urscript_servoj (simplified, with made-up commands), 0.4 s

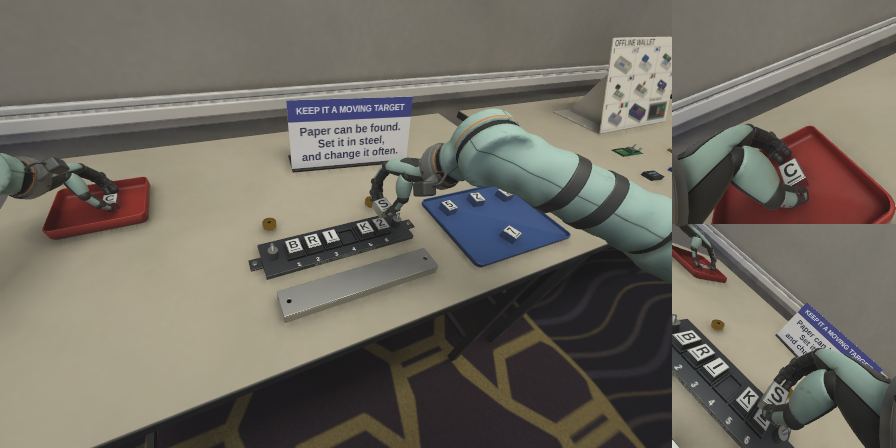R joints 70 75 -38 112 90 -74 63, 597 -218 894, 5 17 -98, 97 24 9, 26, tips 14 19 105, 21 57 106, 6 58 105. L joints 87 60 -66 57 104 -47 45, 769 296 825, 10 -43 -90, -98 -18 -2, 40, tips 13 -13 105, 20 -66 105, 5 -66 105. Torso joints 118. Base. Head -14 27. Camera 244 -22 1220, 68 -21 -70, -23 -97 7
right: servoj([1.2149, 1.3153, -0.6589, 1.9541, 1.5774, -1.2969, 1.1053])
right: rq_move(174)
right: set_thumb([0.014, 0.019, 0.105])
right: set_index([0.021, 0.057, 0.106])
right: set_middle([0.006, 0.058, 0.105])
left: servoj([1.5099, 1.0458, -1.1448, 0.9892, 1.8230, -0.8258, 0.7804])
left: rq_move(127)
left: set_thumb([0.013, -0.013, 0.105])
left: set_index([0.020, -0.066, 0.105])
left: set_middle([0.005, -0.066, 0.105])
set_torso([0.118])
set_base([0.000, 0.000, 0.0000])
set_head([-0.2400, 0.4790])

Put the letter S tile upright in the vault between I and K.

right: servoj([1.2853, 1.1476, -0.7709, 1.9361, 1.4859, -1.3947, 1.3957])
right: rq_move(220)
right: set_thumb([0.015, 0.030, 0.102])
right: set_index([0.020, 0.052, 0.104])
right: set_middle([0.005, 0.052, 0.103])
left: servoj([1.5100, 1.0485, -1.1453, 0.9943, 1.8214, -0.8251, 0.7836])
left: set_index([0.020, -0.065, 0.105])
left: set_middle([0.005, -0.065, 0.105])
set_base([0.000, 0.000, -0.0002])
set_head([-0.2379, 0.4783])
